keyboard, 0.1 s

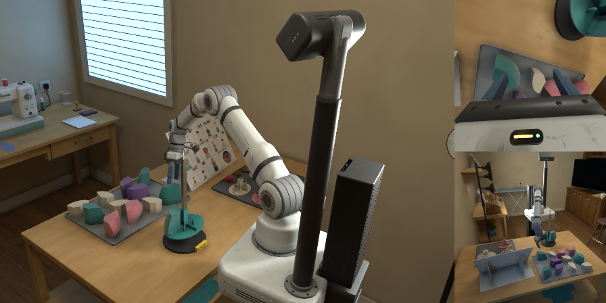R -203 831 1499, -9 95 -29, -16 -30 -94, 86. Base. Camera 977, 2 42 91, 100 -4 0

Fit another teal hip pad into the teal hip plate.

> d4 f3 w17 k2 e4 j2
